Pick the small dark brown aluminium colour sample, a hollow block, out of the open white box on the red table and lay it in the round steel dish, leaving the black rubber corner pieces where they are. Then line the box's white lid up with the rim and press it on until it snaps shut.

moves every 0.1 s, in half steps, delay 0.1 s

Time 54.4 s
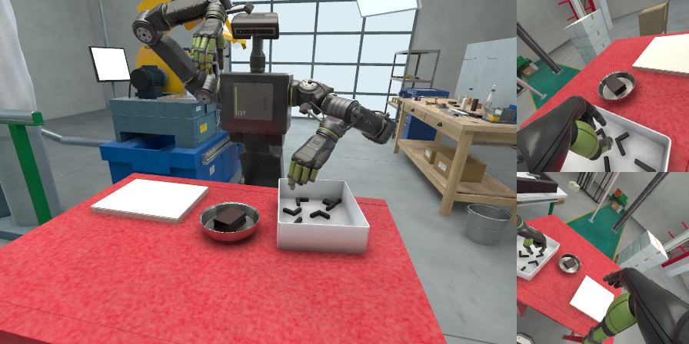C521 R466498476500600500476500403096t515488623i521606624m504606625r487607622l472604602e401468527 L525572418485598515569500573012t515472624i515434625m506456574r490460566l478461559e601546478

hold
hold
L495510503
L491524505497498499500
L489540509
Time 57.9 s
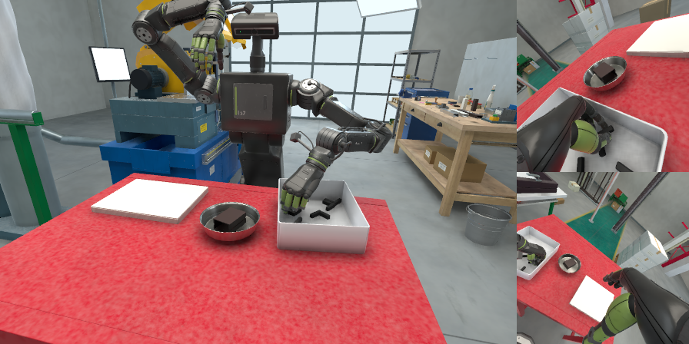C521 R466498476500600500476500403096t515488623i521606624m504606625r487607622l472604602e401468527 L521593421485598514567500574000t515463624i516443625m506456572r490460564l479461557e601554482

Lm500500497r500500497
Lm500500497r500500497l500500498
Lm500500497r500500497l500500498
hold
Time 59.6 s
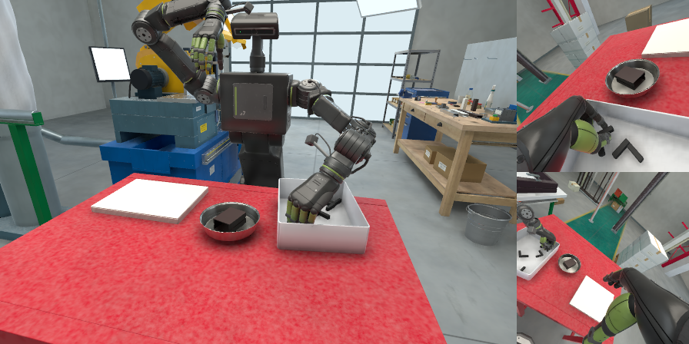C521 R466498476500600500476500403096t515488623i521606624m504606625r487607622l472604602e401468527 L522588392487598517580500561000t515463624i516443625m506456565r490458558l479459553e578549465

L501522502
L501514502m500500499
L501506502
hold
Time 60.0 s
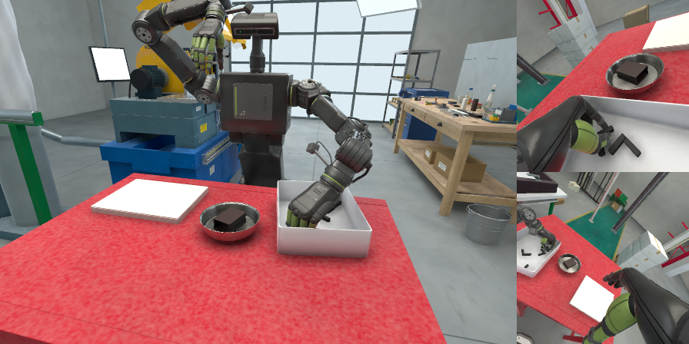C521 R466498476500600500476500403096t515488623i521606624m504606625r487607622l472604602e401468527 L522592391487598516580501559000t515463624i516443625m506455563r490457556l478458551e575550465

L499500503
hold
Lt501492497i501508497
Lt500497499i500503499
Lt500501500i500499500
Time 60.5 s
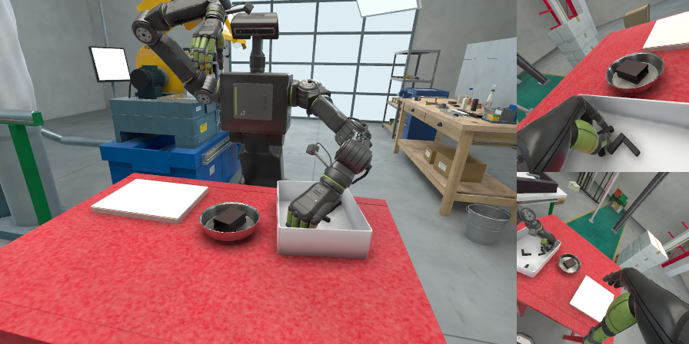C521 R466498476500600500476500403096t515488623i521606624m504606625r487607622l472604602e401468527 L522593391487598516580501560000t515463624i516443625m506455563r490457556l478458551e575550465

Lt500503500i500497500
Lt500505500i500495500
Lt500508500i499491500m500502503r500502503l501502503
Li499494500m500501504r500501503l501503504
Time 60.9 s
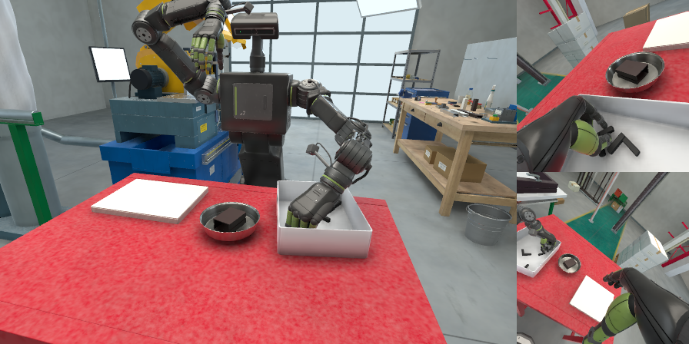C521 R466498476500600500476500403096t515488623i521606624m504606625r487607622l472604602e401468527 L522593391488598516580501560004t515467624i516440625m506455563r490457556l478458551e575550465

Lm500501507r500502506l500502507
Lt500501500m500499505r500500504l500501506
Lm500500503r500500504l500501505
Lm500500502r500500502l500500504
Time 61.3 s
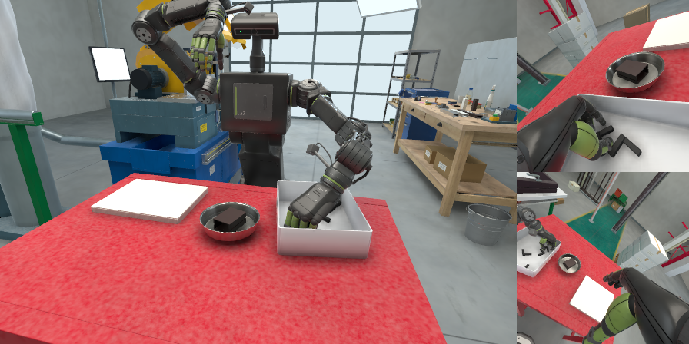C521 R466498476500600500476500403096t515488623i521606624m504606625r487607622l472604602e401468527 L522593390487598516580501560013t515473624i515434625m506456569r490459562l479461558e575550465

Lm500500502r500500502
Lm500500502r500501501l500499502
L499494503m500500502r500501501l501499501
L500486500m500500502r500501501
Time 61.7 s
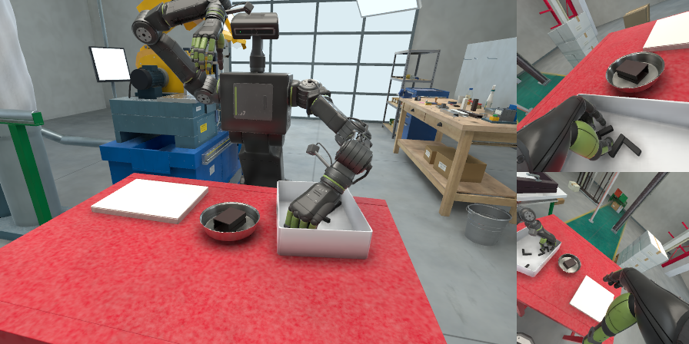C521 R466498476500600500476500403096t515488623i521606624m504606625r487607622l472604602e401468527 L522593390487598516580501560013t515473624i515434625m507456572r490459565l478461562e575550465

L503474501m500500502
L512466509499500498500l500500499e519482501
L525464523495500496500
L535474542493500495500l500500498
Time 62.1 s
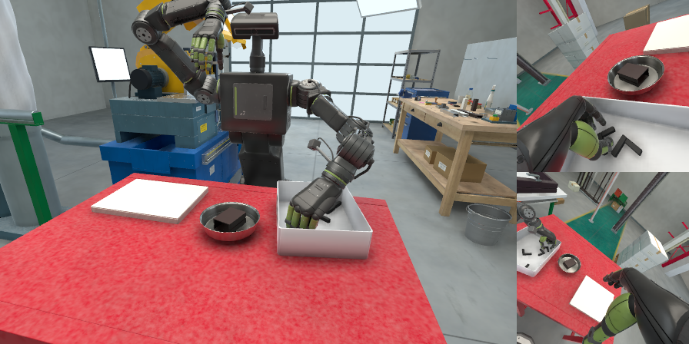C521 R466498476500600500476500403096t515488623i521606624m504606625r487607622l472604602e401468527 L523588391488598516580500560013t515473624i515434625m507457574r490460566l479461562e577548465

L544488558492502493500
L548494565491502492500
L547496566491500492500
L546496564491500492500
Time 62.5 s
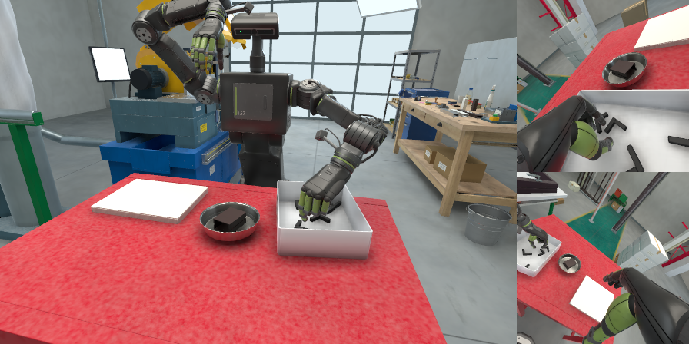C521 R466498476500600500476500403096t515488623i521606624m504606625r487607622l472604602e401468527 L533585401493599509581500559013t515473624i515434625m507457574r490460566l479461560e593549474

L544496560491502492500
L536496551493502492500
L525498536495500496500
L514498520
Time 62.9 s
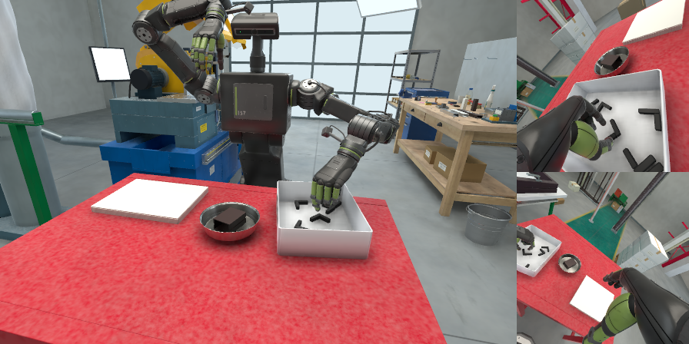C521 R466498476500600500476500403096t515488623i521606624m504606625r487607622l472604602e401468527 L543585413499600502581500559013t515473624i515434625m507457574r490460566l479461560e607547485

hold
hold
hold
L497500495499500498500
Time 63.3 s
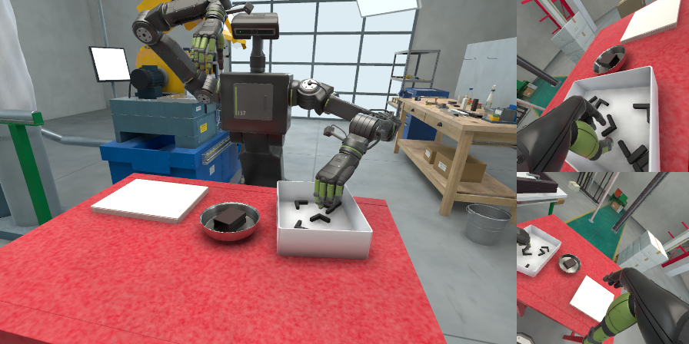C521 R466498476500600500476500403096t515488623i521606624m504606625r487607622l472604602e401468527 L545585415500600501581500559013t515473624i515434625m507457574r490460566l479461560e610546487

L497504486
L496512481499498498500
L495520482
L497524490498498501500
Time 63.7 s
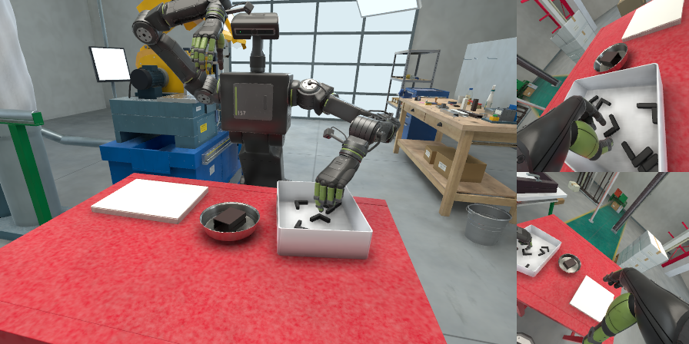C521 R466498476500600500476500403096t515488623i521606624m504606625r487607622l472604602e401468527 L545586412501600500580499559013t515473624i515434625m507457574r490460566l479461560e608547485

L497524499
L499516503
L499510503499500498500
hold
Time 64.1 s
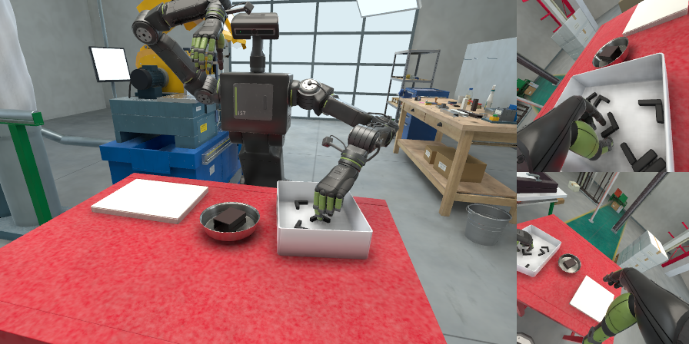C521 R466498476500600500476500403096t515488623i521606624m504606625r487607622l472604602e401468527 L544592411500600500580500560013t515473624i515434625m507457574r490460566l479461560e607549485

hold
hold
Lt500495500i500504500
hold
Li500504500
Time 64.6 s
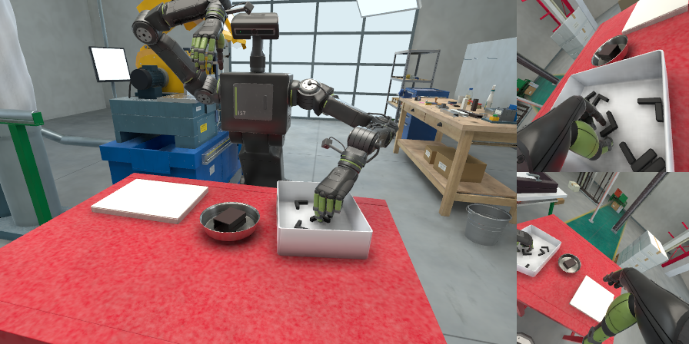C521 R466498476500600500476500403096t515488623i521606624m504606625r487607622l472604602e401468527 L544593411501600500580499560011t515472624i515435625m507457574r490460566l479461560e607550485

Lt500496500i500504500
Lt500496500i500504500
Lt500496500i501505500
Lt500496500i501505500
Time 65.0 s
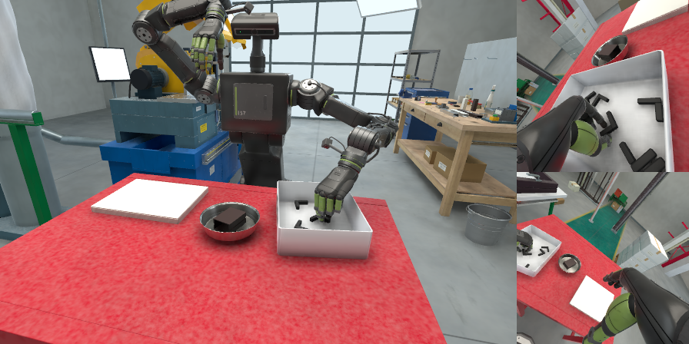C521 R466498476500600500476500403096t515488623i521606624m504606625r487607622l472604602e401468527 L544592411501600500580500560003t515466624i516440625m507457574r490460566l479461560e607550485

Lt500496500i500503500
Lt500497499i500503499l500500499
Lt501493497i501507497m500500498r500500498l500500498
Lt501489496i502511496m500500497r500500497l501500497
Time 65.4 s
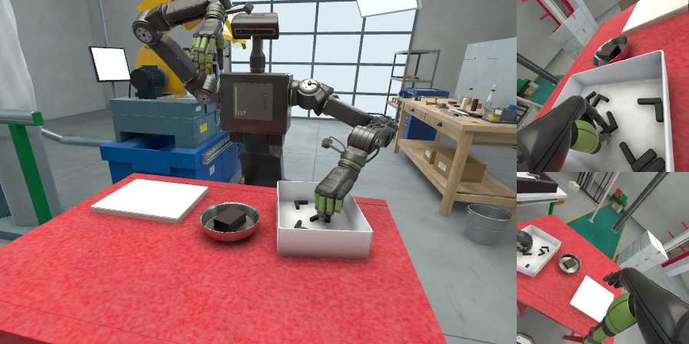C521 R466498476500600500476500403096t515488623i521606624m504606625r487607622l472604602e401468527 L544592411501600500580500560000t515464625i516442626m507457574r490460566l479461559e607550485

Lm500500497r500500497
Li502511496m500500497r500500497l501500497
Lm500500497r500500497
Lm500500497r500500497l500500498
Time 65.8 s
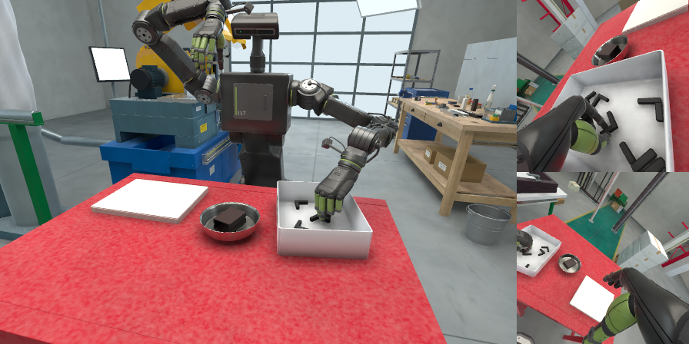C521 R466498476500600500476500403096t515488623i521606624m504606625r487607622l472604602e401468527 L544592411501600500580499560000t515463624i516443625m507456570r490460562l479461556e607550485

Lm500500497r500500497l500500498
hold
L498492504m500500497r500499498l500499498
L498482504
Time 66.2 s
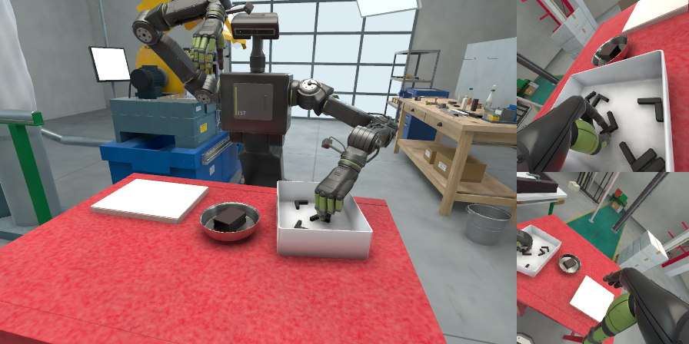C521 R466498476500600500476500403096t515488623i521606624m504606625r487607622l472604602e401468527 L544592411501600500580499560000t515463624i516443625m507456567r490460559l479460554e607550485

L500474496500496500500m500500497r500499498l500499498
L501470481500492500500
L504474459500484500500
L506486434501474502500m500499499r499498499l500499499e467496466
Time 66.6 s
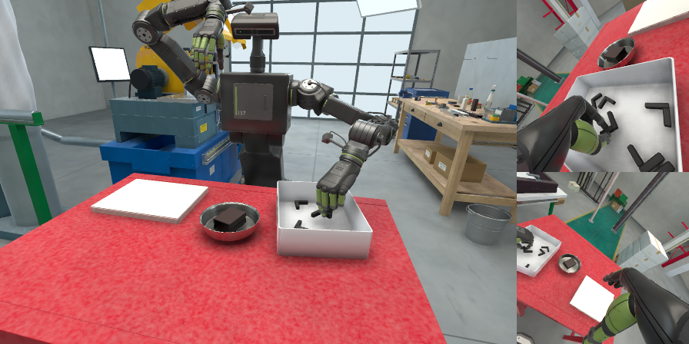C521 R466498476500600500476500403096t515488623i521606624m504606625r487607622l472604602e401468527 L545587408501600500577500564000t515463624i516443625m507456564r491459557l478459551e606548484

L506496425501470502500e460496463
L505500428498472501500
L504510450497478499500
L503518477
